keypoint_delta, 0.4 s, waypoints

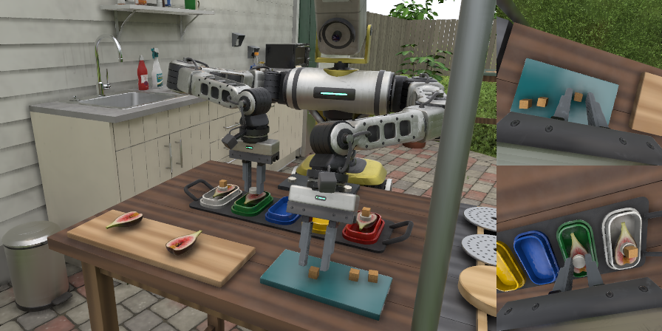R 14 354 908, 0 100 0, -88 0 47, 22. L 112 363 591, -16 93 -34, -91 0 42, 26. Base. Camera 407, 0 31 95, 100 0 0

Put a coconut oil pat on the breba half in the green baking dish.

R500509500496501502504501497 L500514500501499499501499499
